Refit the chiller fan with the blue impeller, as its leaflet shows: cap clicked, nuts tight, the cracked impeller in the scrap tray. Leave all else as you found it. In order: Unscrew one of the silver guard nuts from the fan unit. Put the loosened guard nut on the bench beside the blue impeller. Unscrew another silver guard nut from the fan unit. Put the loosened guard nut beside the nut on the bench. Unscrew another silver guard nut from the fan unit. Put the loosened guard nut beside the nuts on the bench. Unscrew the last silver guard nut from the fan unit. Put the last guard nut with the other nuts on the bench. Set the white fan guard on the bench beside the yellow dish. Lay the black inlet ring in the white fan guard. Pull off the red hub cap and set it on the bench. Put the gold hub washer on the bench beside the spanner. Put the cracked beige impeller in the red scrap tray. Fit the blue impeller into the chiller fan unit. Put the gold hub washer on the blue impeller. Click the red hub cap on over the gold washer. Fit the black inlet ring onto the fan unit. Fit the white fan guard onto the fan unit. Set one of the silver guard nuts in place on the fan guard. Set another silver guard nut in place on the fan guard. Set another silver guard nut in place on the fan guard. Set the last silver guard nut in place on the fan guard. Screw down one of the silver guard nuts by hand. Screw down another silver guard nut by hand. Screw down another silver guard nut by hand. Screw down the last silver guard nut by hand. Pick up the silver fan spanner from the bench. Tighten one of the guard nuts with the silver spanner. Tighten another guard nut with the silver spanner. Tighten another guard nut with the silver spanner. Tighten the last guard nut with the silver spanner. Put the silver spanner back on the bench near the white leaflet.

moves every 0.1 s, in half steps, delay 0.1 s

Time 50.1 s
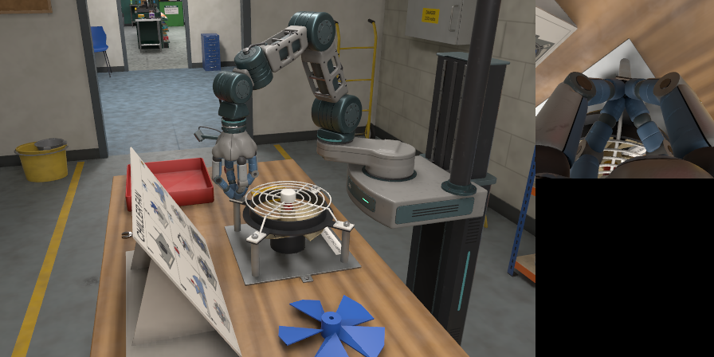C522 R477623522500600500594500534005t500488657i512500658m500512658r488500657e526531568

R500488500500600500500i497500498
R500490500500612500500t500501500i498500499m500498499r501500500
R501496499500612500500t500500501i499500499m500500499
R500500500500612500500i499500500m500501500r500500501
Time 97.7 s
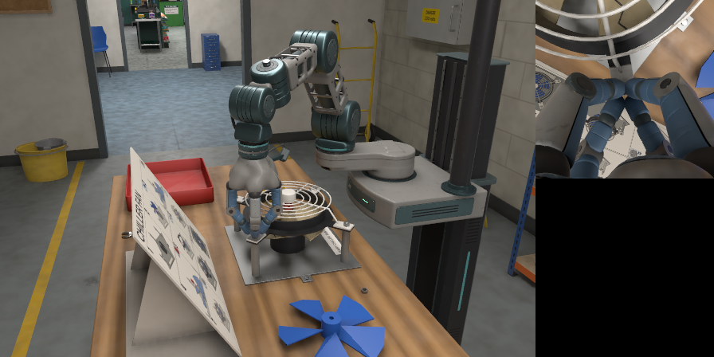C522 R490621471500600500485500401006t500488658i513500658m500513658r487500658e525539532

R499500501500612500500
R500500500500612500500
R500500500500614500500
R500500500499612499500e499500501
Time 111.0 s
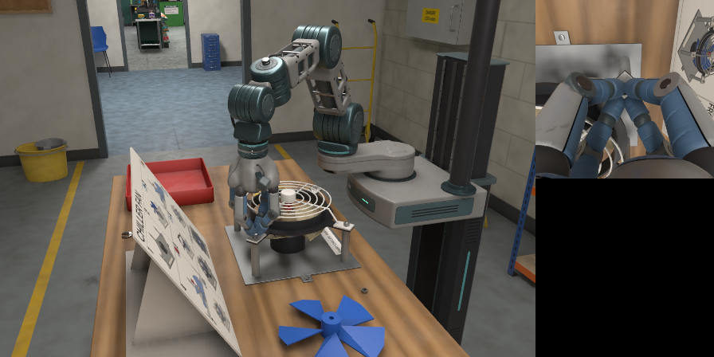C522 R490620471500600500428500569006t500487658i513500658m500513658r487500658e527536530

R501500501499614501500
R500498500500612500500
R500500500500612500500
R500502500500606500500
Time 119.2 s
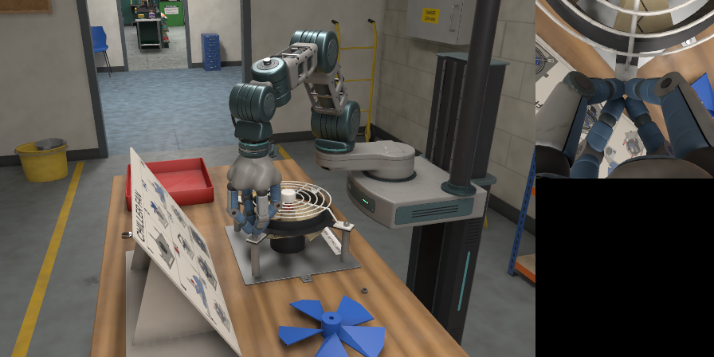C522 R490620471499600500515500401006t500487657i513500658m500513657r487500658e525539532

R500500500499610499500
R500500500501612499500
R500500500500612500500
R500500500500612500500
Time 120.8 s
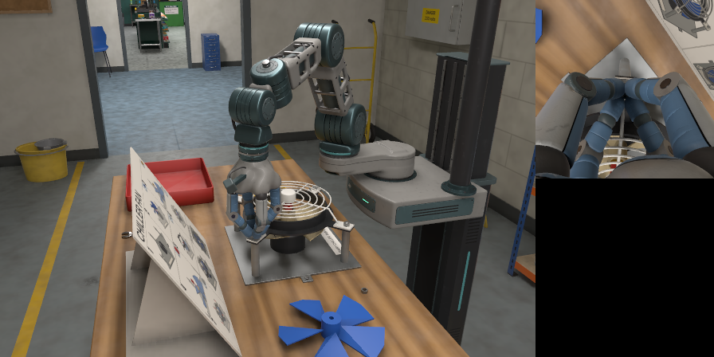C522 R490622471500600500462500593006t500488658i513500658m500513658r487500658e527535530

R500506500501388499500t500501499m500498500
R500506500500384500500r502500499
R500508500500384500500m500498499e493510507
R500508500500382500500r503500499e491512506
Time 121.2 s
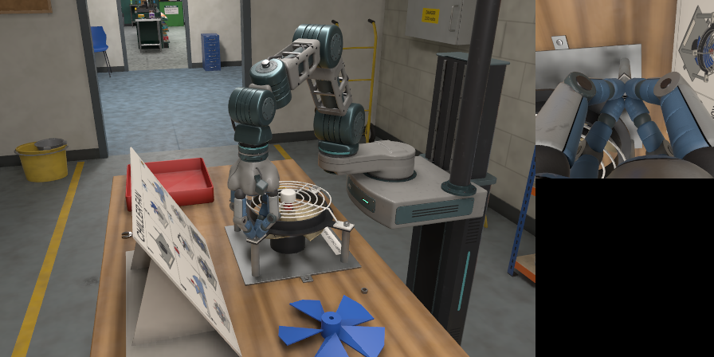C522 R490622471500600500408500539006t500488657i513500658m500513658r487500658e526537530

R500508500501382499500i497500499m500498499e493510504
R500506500501384499500e494508503
R500508500500384500500t500502500
R500508500500384500500m500497499
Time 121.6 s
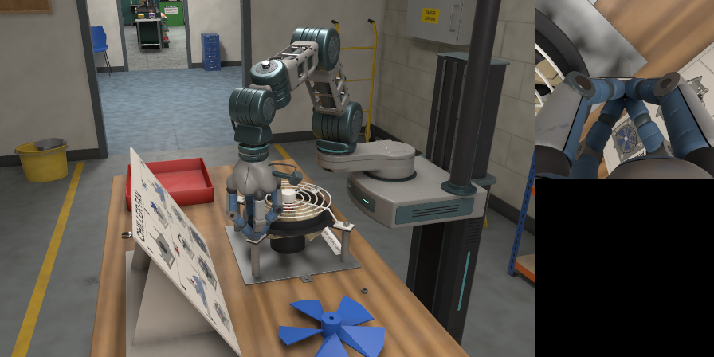C522 R490622471500600500410500457006t500487657i513500658m500513658r487500658e525538532

R500506500500382500500i497500498
R500508500501382499500r504500498
R500508500503384500500t500502499
R500508500501384501500
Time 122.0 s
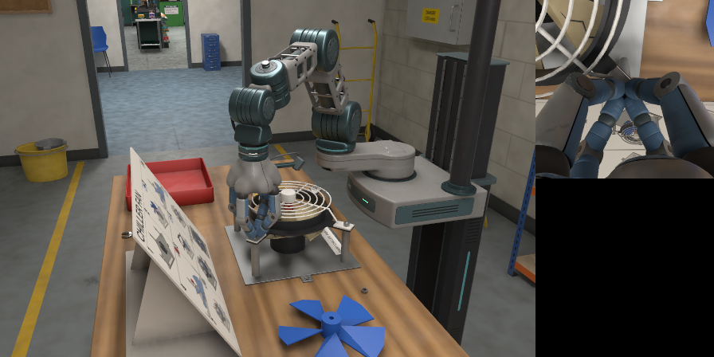C522 R490622471500600500472500404006t500488658i513500657m500512658r487500658e525539532

R500508500500384500500m500497499
R500506500501382499500i496500499
R500508500501382499500r504500499
R501508499500384500500t500502499e496512504
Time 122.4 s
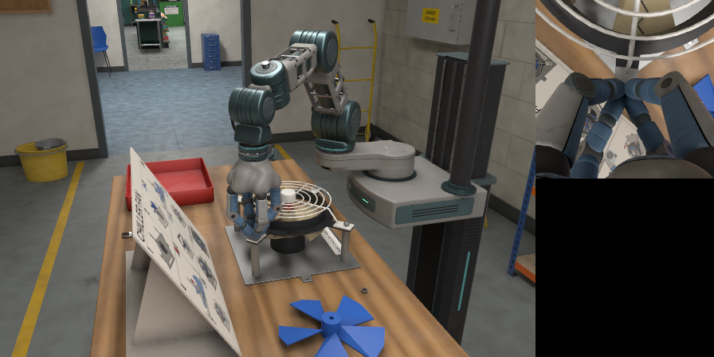C522 R490622471500600500553500415005t500488658i513500657m500512658r488500657e524540532

R501508501500384500500
R501508501500382500500
R500508500500382500500i496500498
R500508500500392500500
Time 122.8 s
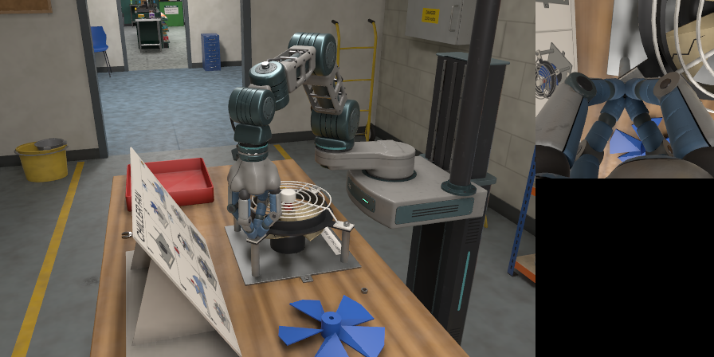C522 R490622471500600500596500473005t500488658i513500658m500512658r488500658e524541533

R500508500501430501500r504500498
hold
hold
Ri495500498m500496498r504500498
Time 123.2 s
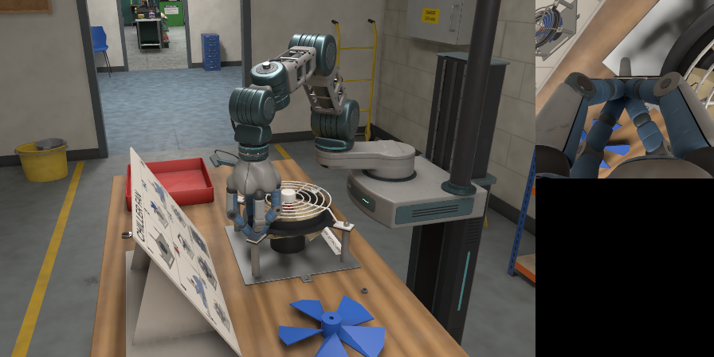C522 R490622471499600500597501524005t500488658i512500658m500512658r488500658e524541533

R501508501501498499500
Rt500502498
hold
R500504500t500495498i502500498m500504498r498500498
R500496500t500494499i503500498m500505498r496500498
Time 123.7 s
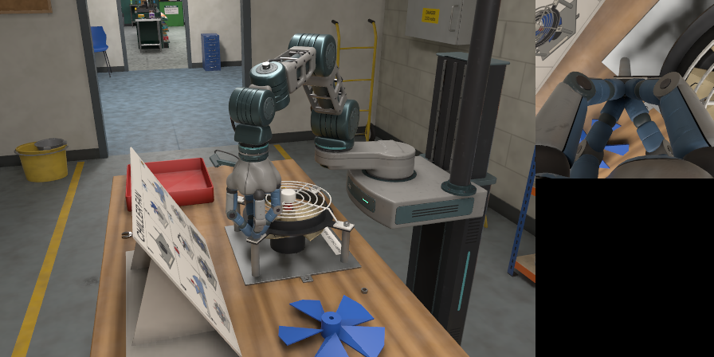C522 R490622471500600500597500524005t500488657i512500658m500512657r488500658e524541533

R500494500t500494500i504500498m500506499r496500498
Rt500497501i504500500r496500500
R500504500t500499502i503500502m500502502r497500502
R500514500t500500501i502500502
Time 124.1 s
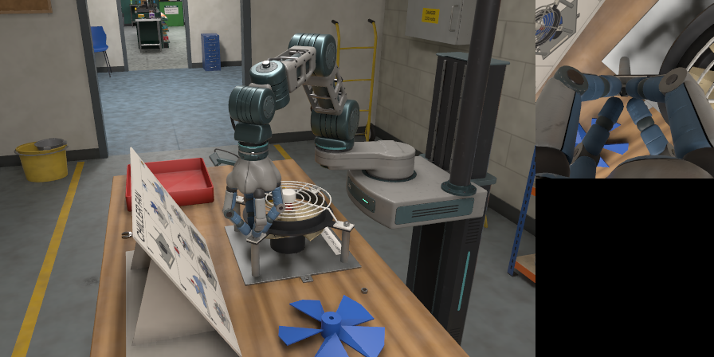C522 R490621471500600500597500524017t500482656i516500656m500518656r484500656e524541533

R501516501
hold
hold
hold
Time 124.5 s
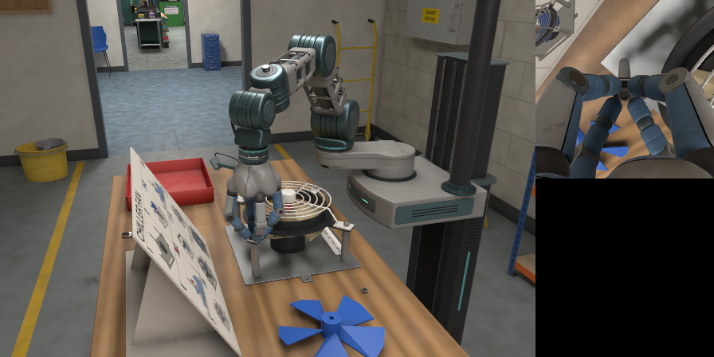C522 R490623471500600500597500524017t500482657i518500657m500518657r482500658e524542533

Rt500505500i495500500m500495500r505500500
hold
Rt500505500i495500500m500495500r501500500
R499502501t500501500i498500500m500499500r503500499
R499502501500500500500t500504498i494500497m500495497r508500496
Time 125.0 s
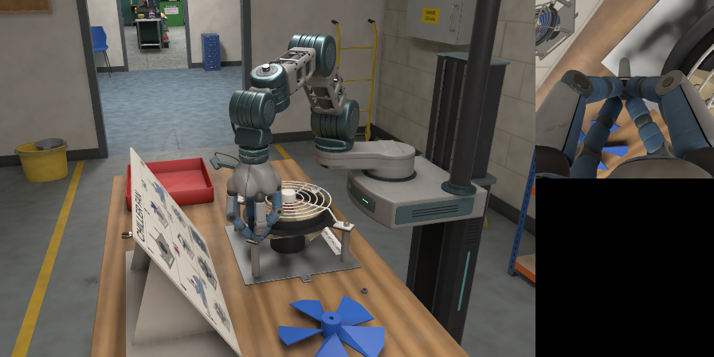C522 R490623471500600500597500525011t500485658i515500658m500515658r482500659e524542533

Rt500506496i491500495m500492495r511500494
Rt500506497r511500495
R500502500t500504498i494500497m500495497r505500498
hold
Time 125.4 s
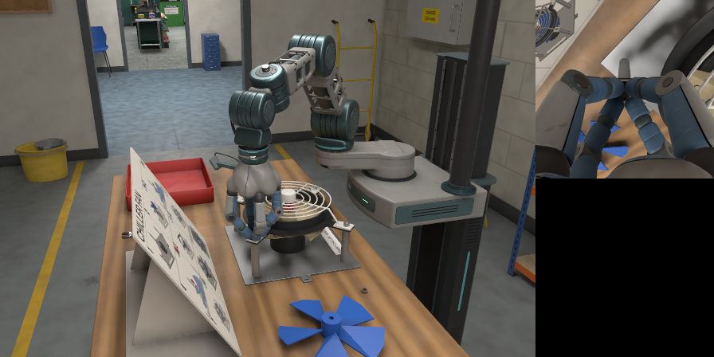C522 R490623471500600500597500524009t500485657i514500658m500514657r485500657e524542533

Rm500495498
Ri494500497
Rt500505498i493500496m500493497r507500497
R499500499i492500496
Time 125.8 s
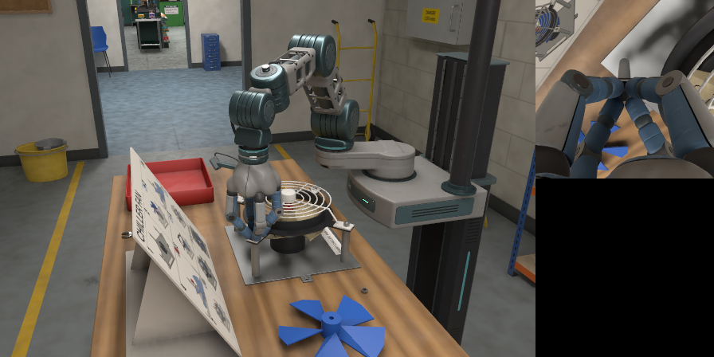C522 R490623471500600500597500524010t500485657i514500658m500514657r485500657e524542533

R499498499t500504498i493500497r506500498
R500492500t500503498i494500497m500495497r504500498
R500488500
R500486500
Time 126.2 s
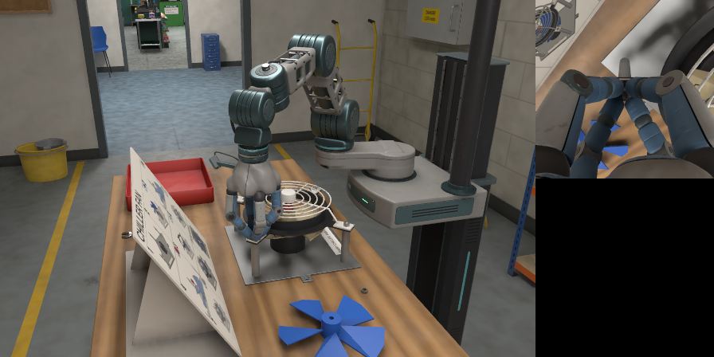C522 R490622471500600500597500525010t500485657i514500658m500514657r485500658e524542533

R500486500m500495498
R500484500
R503482500
R510476499
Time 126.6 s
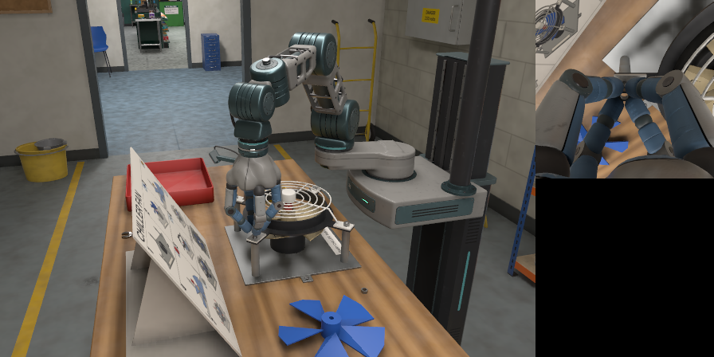C522 R490619471500600500597500525010t500485657i514500657m500514657r485500658e524541533

R523468495
R552466490
R584470485
R610486481
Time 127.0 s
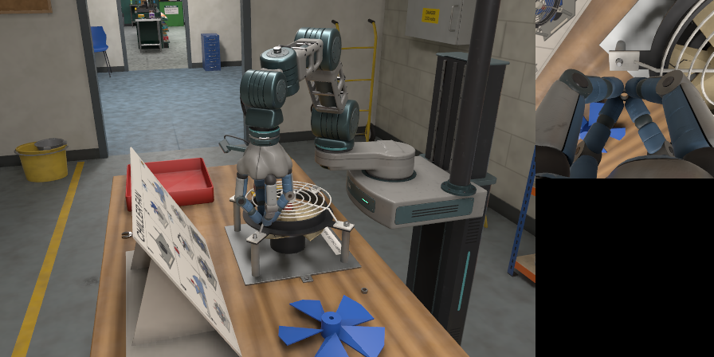C522 R498613470500600500597500524010t500485657i514500657m500514657r485500658e527538534

R623504480
R627522478t500505498m501494497r506500497
R623536480i493500497m501493497r507500497e540502489
R618552480e537508483
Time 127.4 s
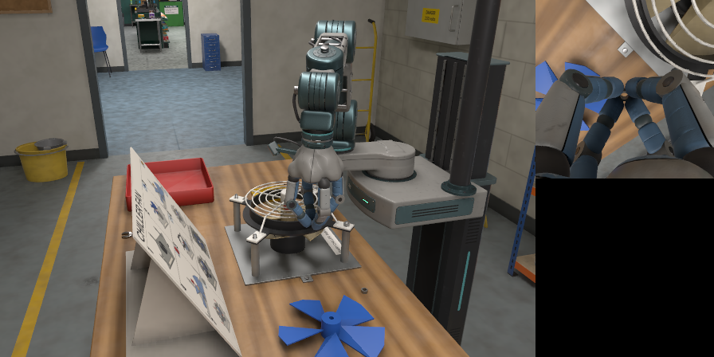C522 R524615465499600500597501524010t500485657i514500657m500514657r485500657e537534535

R609566482i492500496m501492496e534514475
R595582482m501493496
R575594488m501493496
R544594493
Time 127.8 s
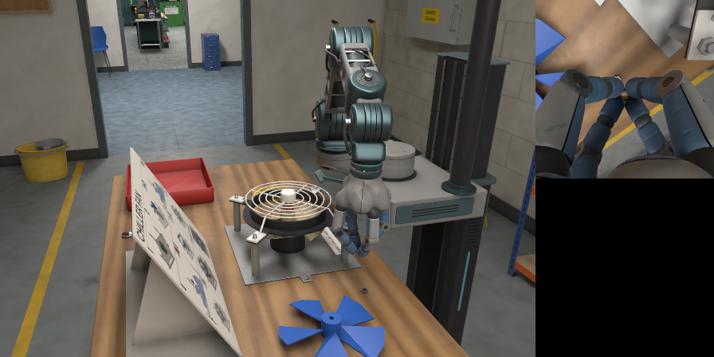C522 R548633461500600501597500524009t500485657i514500657m500514657r485500657e547539527

R520584497
R503564500
R500544500
R497522500
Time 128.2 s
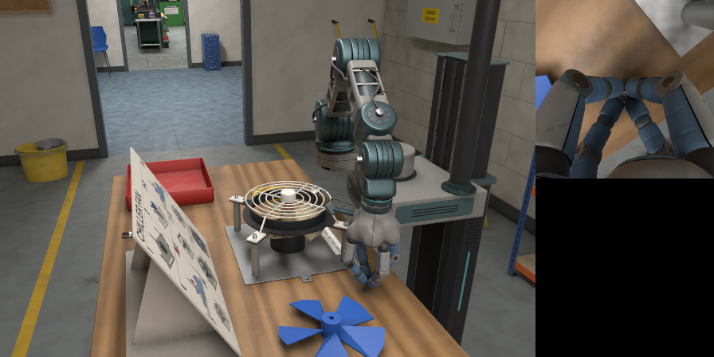C522 R551647461500600501597500525009t500485657i514500657m500514657r485500657e548543521

Ri493499497m501494498r505499498
Rt500504498i494499497m501495498r504499498
Rm501495498
Rt500505498i493499497m501494497r505499498
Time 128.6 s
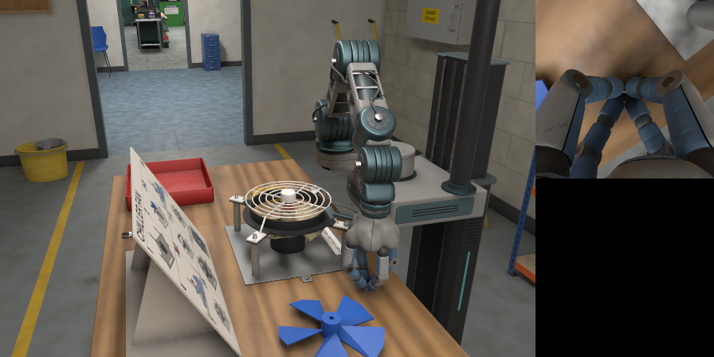C522 R550648461500600500597500525010t500485657i514500657m500514657r485500657e548544521

Rt500502499i497500498m501497498r503500499
Rt500499500i500500501m500499500r501500500
Rt500498500i502500500m500502500r498500500
Rt500496500i504500500m500504500r496500500
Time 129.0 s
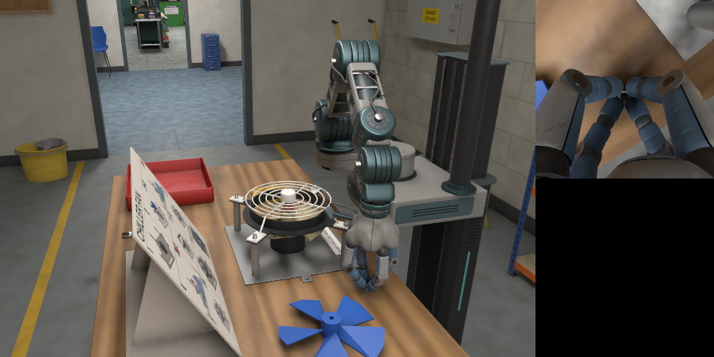C522 R550648461500600500597500525011t500484657i515500658m500515658r485500658e548544521

hold
Rt500498500
Ri502500500r497500500
Ri502500500
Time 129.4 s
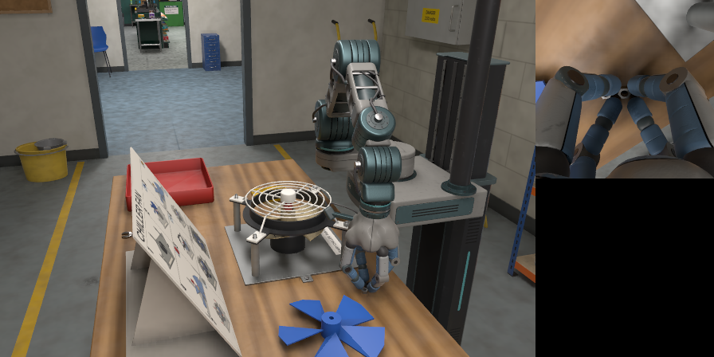C522 R550648461500600500597500524018t500481657i518500657m500518657r481500657e548544521

R501496501
R501486501i501500500
R500476500m500501500
R499470499
R500476500m500501500
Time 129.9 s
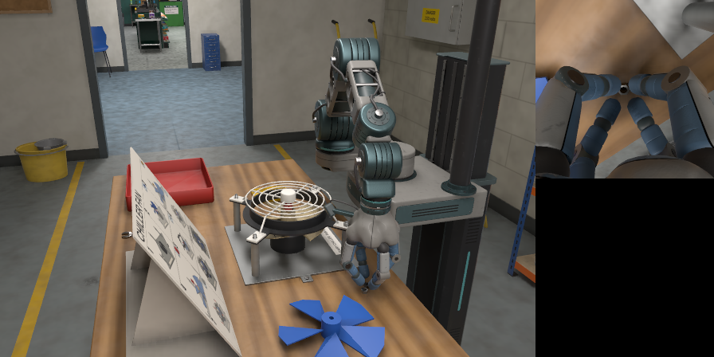C522 R550644461500600500597500524018t500481657i519500657m500518657r480500657e547542523

hold
R500496500
hold
R500500500
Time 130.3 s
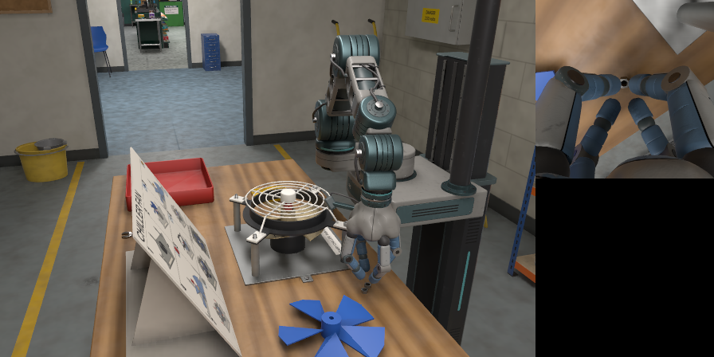C522 R550642461500600500597500525019t500481657i519500657m500519657r480500657e547541524

R500498500500504500500t500504500i496500500m500495500r504500500
R500484500500526500500
R500466500500554500500t500505500i495500500r505500500
R500458503500584500500t500504500i495500500m500496500r505500500
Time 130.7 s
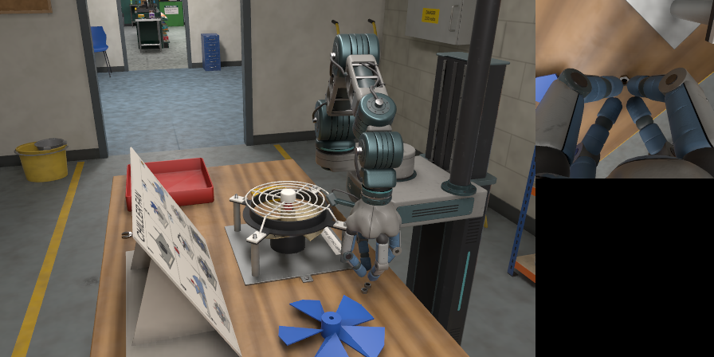C522 R550640461500600500599500511012t500484657i516500657m500515657r483500657e547541524

R497456506500606500500t500501500i499500500m500499500r501500500
R494452511500616500500t500505497i492500496m500491496r508500496
R494446517500618500500t500501500i499500500m500499500r501500500
R491446523500618500500t500505498i492500496m500492496r508500496e496484535
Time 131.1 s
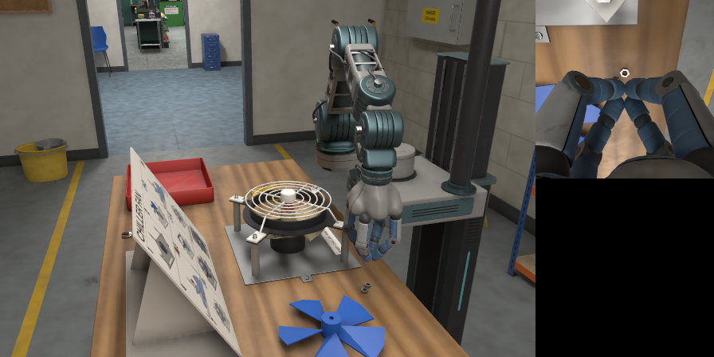C522 R549628463500600499572500430004t500488656i512500656m500511656r488500656e547535530

R488448528501618499500t500505498i491500496m500492496r508500496e493486538
R487452535501618499500t500502499i497500498m500497498r503500498e493486541
R486458539500618500500i498500499m500498499r502500499
R484464544500618500500
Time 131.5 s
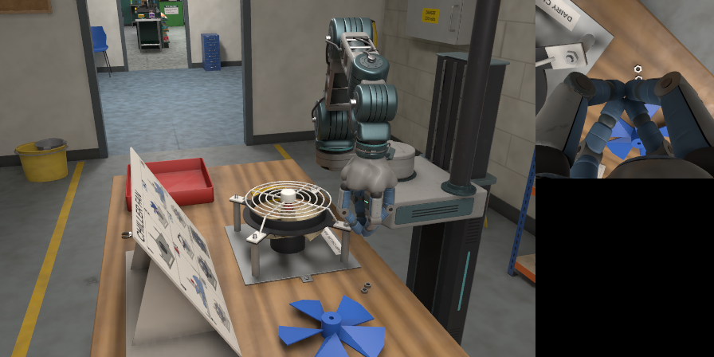C522 R547618470500600500493500400003t500489656i512500656m500511656r488500656e546532539

R481470544501618499500i497500499
R481478544501618499500
R483488542500618500500
R487498538500618500500
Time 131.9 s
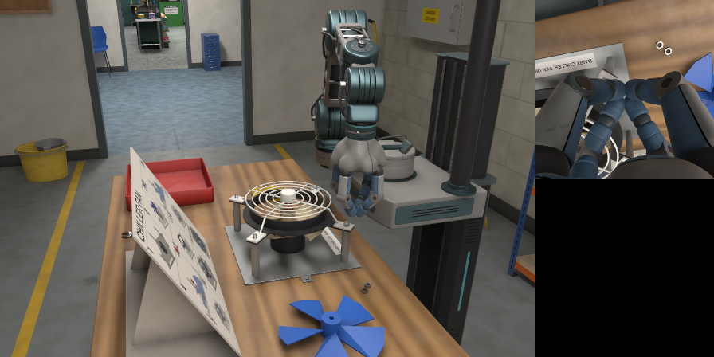C522 R543613479500600500419499441004t500489656i512500657m500511656r488500656e545529549

R488508531501616499500
R493520518501598499500
R494526508500574500500
R497518503500542500500
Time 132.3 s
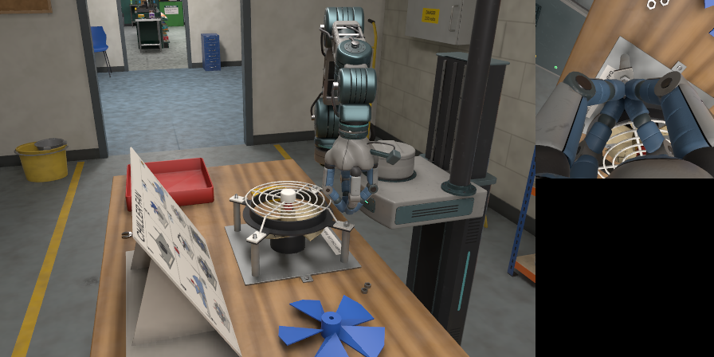C522 R541617484500600500400500509004t500489656i512500657m500511656r488500656e544528552

R500506500500516500500
hold
hold
hold
hold
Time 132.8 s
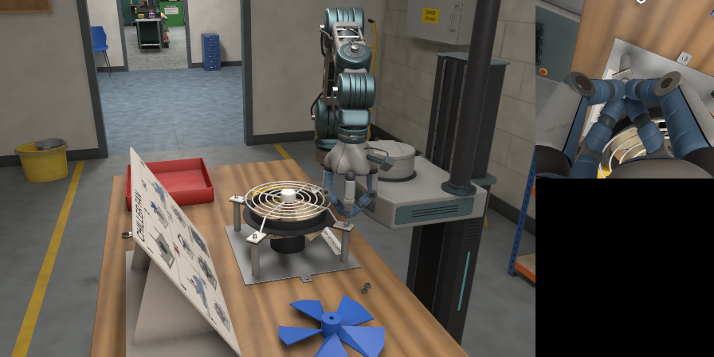C522 R541617484500600500401500516004t500489656i512500657m500511656r488500656e544528552

hold
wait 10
R499504501500546500500
R499508501500594500500
R500512500500614500500
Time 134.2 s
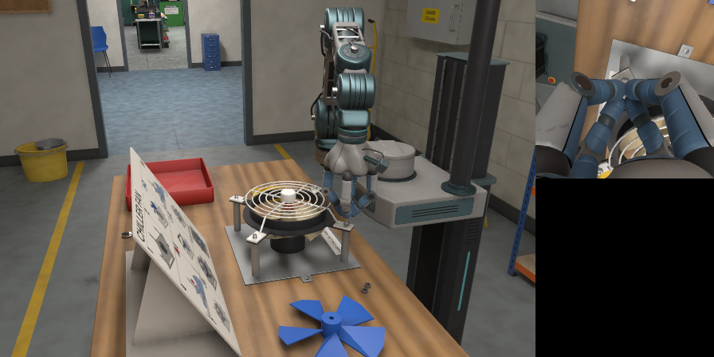C522 R541618484500600500408500538004t500489656i512500657m500511656r488500656e544528552

R500512500500614500500
R500512500499610501500
R500514500499598501500e500508500
R501518501500560500500
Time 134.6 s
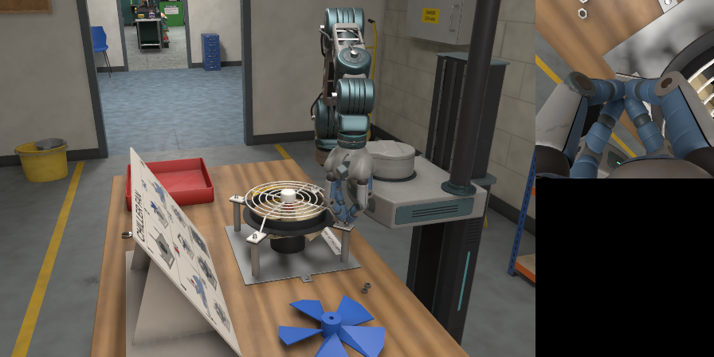C522 R541621484500600500465500593004t500489656i512500657m500511656r488500656e544528551

R501522501500514500500
R500516500500454500500
R500506500500404500500t500503499i495500498m500495498r505500498
R500506500500382500500i495500498r505500498
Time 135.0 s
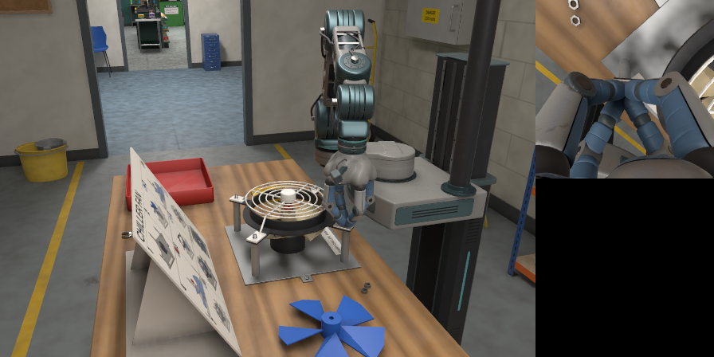C522 R541623484500600500450500586003t500489656i511500656m500511656r488500656e544529550

R500506500500376500500m500494498
R500506500500376500500m500495497
R500508500503376500500t500503499i498500499
R500508500501376501500i496500498m500496498
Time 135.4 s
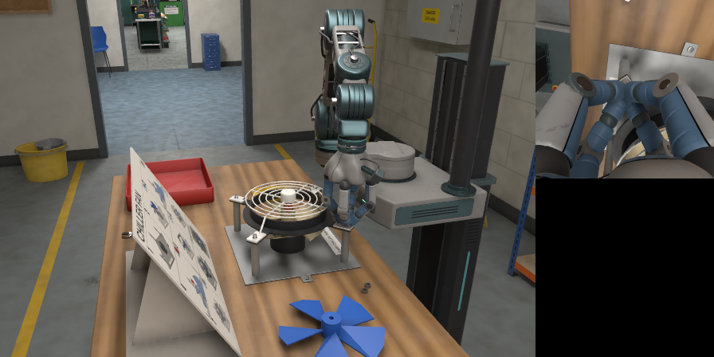C522 R541623484500600499403500526000t500490656i509500655m500509656r492500655e544529550

R499508501501376501500t500502499
R499508501500376500500i496500498
R499508501503376500500t500502499r503500499
R499508501503376500500
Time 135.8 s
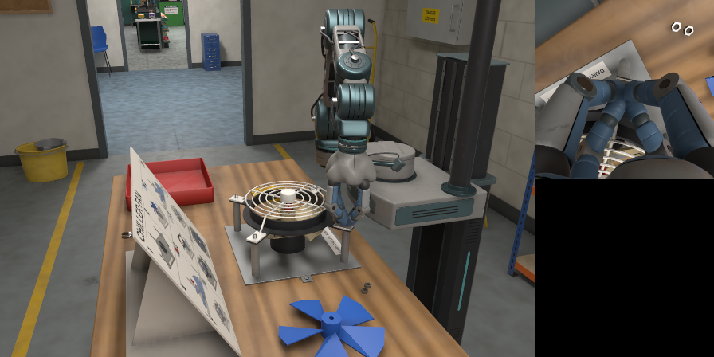C522 R541623484500600499420499440000t500490656i509500655m500509655r492500655e544529550

R499508501503376500500
R499508501500376500500m500496498
R500508500500376500500
R500508500501376501500
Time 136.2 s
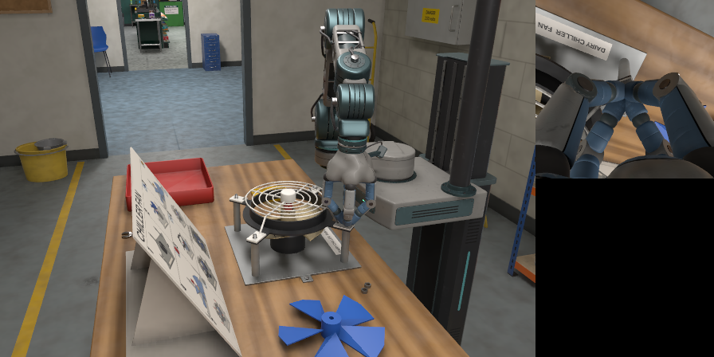C522 R541623484500600499508499400000t500490656i509500656m500509655r492500655e544529550

R499508499501376501500
R499508499501376501500
R500508500500376500500
R500508500500376500500
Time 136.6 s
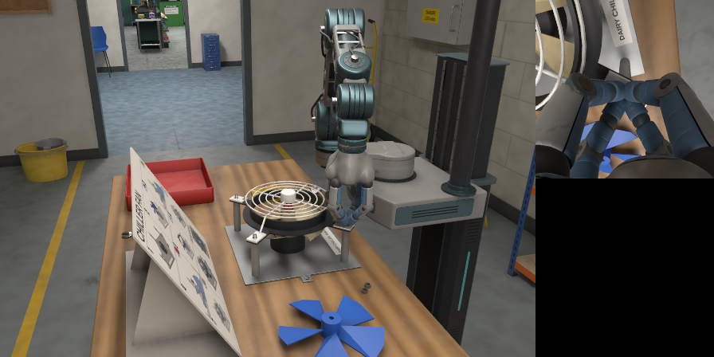C522 R541623484500600499576500435000t500491656i509500655m500509656r491500655e544529550

R500508500501376501500
R500508500501376501500
R500508500501376501500
R500508500501376501500
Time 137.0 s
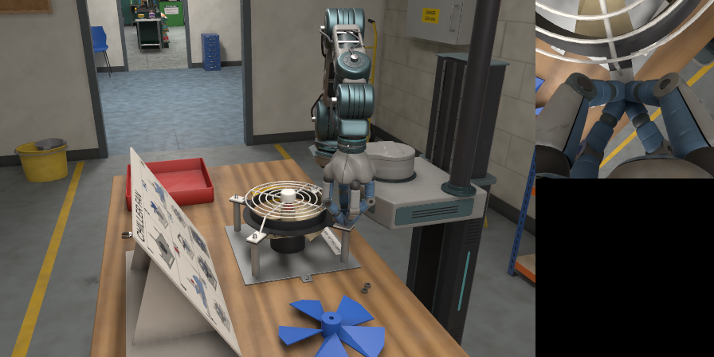C522 R541623484500600499595500530000t500490656i509500655m500509655r491500655e544528550

R500508500501376501500
R500508500501376499500
R500508500501384499500
R500508500500426500500
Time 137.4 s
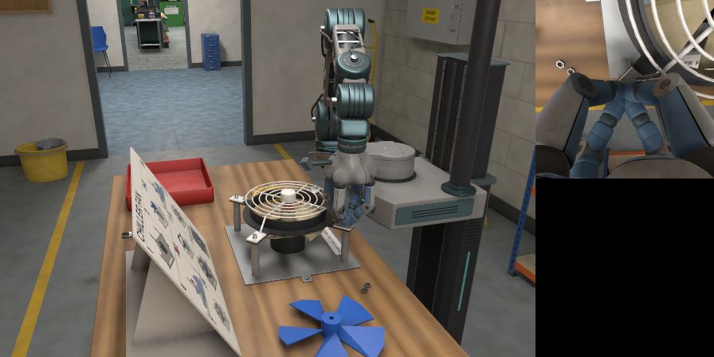C522 R541623484500600500538500593000t500490656i509500656m500509655r491500655e544528550

hold
R500508500500494500500
hold
hold
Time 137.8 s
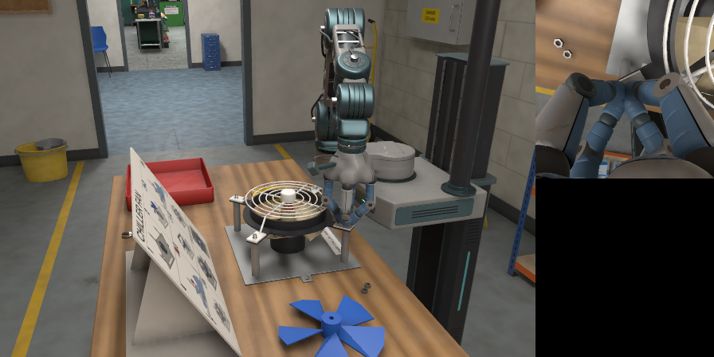C522 R541623484500600499526501597000t500490656i510500656m500509655r490500656e544528550

R499498501500546500500
R499488501500592500500
R501488501500612500500e499502504
R501494501500612500500t500498501i502500502m500502502r497500502e499504501
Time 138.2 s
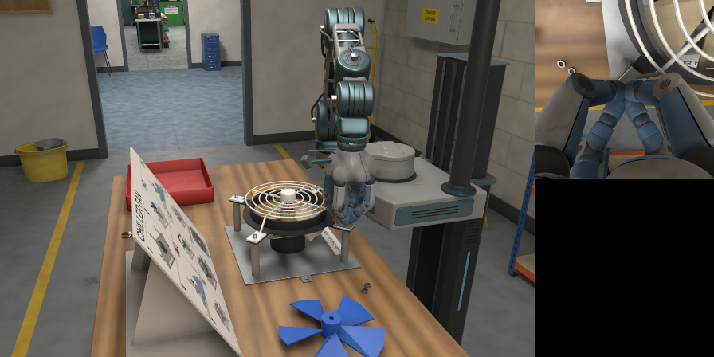C522 R541621484500600500572500570001t500490656i510500656m500510656r490500656e544528551

R500500500500612500500
R500500497500592500500r499500501
R501500499500548500500
R500500503
